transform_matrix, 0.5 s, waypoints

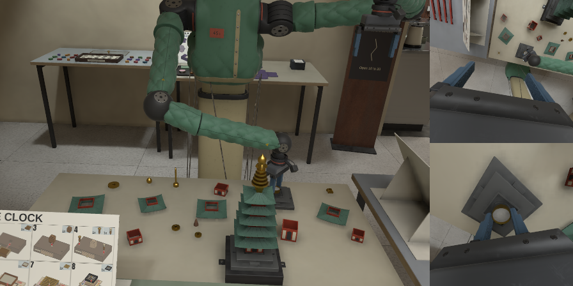R 536 236 63, 0 0 -100, 77 -64 0, 39. L 592 497 649, 0 0 -100, 0 -100 0, 110. Base. Camera 1816 -13 889, -90 -1 -44, -2 100 3
right matrix: 0.640 0.768 -0.004 0.536 0.768 -0.640 0.001 0.236 -0.002 -0.004 -1.000 0.063; gripper: 0.039
left matrix: 1.000 0.001 -0.002 0.592 0.001 -1.000 -0.001 0.497 -0.002 0.001 -1.000 0.649; gripper: 0.110
base: 0.000 0.000 0.000

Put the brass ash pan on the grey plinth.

right matrix: 0.640 0.768 0.003 0.535 0.768 -0.640 0.003 0.237 0.004 0.001 -1.000 0.059; gripper: 0.035
left matrix: 1.000 0.001 -0.001 0.592 0.001 -1.000 0.000 0.497 -0.001 0.000 -1.000 0.649
